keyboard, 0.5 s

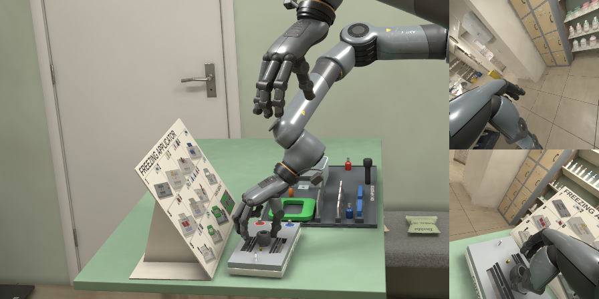R 34 679 1534, -13 99 -4, -96 -14 -24, 52, tips 16 11 124, 26 79 125, 6 79 125, -13 40 66. L 87 284 1181, 0 100 0, 71 0 70, 96, tips 17 13 122, 29 -106 123, 6 -107 125, -18 -107 121. Camera 748, -2 29 96, 100 7 0

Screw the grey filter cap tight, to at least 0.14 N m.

R> a7 s14 x20 thumb 0 5 -1
